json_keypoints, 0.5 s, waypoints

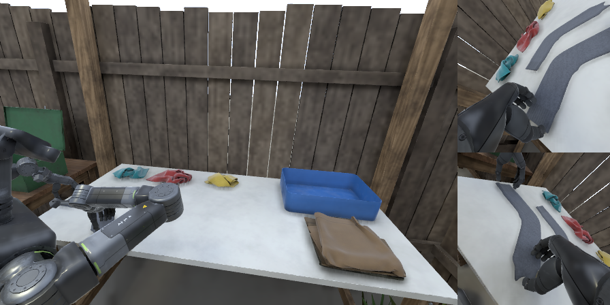R 351 125 35, 1 1 -100, 72 70 1, 49, tips 15 15 125, 21 79 126, 4 79 125, -12 80 122, -27 82 109. L 366 450 35, 1 0 -100, -98 19 -1, 50, tips 15 -14 125, 21 -79 125, 4 -79 126, -12 -80 122, -28 -81 109. Base. Camera 18 -696 641, 80 49 -35, 53 -84 4
{"right": {"points": [349.3, 123.9, 155.4, 325.7, 100.5, 35.0, 375.4, 149.0, 35.8], "thumb": [14.5, 14.7, 124.9], "index": [20.9, 79.3, 125.5], "middle": [4.1, 79.0, 125.3], "ring": [-12.4, 79.8, 121.8], "little": [-27.5, 81.8, 108.9]}, "left": {"points": [364.7, 450.3, 155.2, 331.2, 456.3, 34.9, 400.1, 443.2, 35.5], "thumb": [15.0, -14.1, 124.5], "index": [20.8, -79.3, 125.3], "middle": [4.2, -79.2, 125.6], "ring": [-12.5, -79.8, 121.6], "little": [-27.5, -81.5, 109.2]}, "base": [0.0, 0.0, 0.000]}

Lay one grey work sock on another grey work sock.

{"right": {"points": [352.1, 127.5, 135.6, 328.5, 104.1, 15.2, 378.4, 152.8, 16.1], "thumb": [14.7, 14.4, 124.9], "index": [20.9, 79.5, 125.5], "middle": [4.1, 78.1, 124.8], "ring": [-12.4, 79.6, 121.8]}, "left": {"points": [366.7, 445.4, 135.3, 333.2, 451.4, 15.0, 402.2, 438.2, 15.6], "thumb": [15.3, -14.6, 124.8], "index": [20.8, -79.5, 125.4], "middle": [4.2, -78.9, 125.4], "ring": [-12.5, -79.5, 121.6]}, "base": [0.1, 0.1, 0.000]}
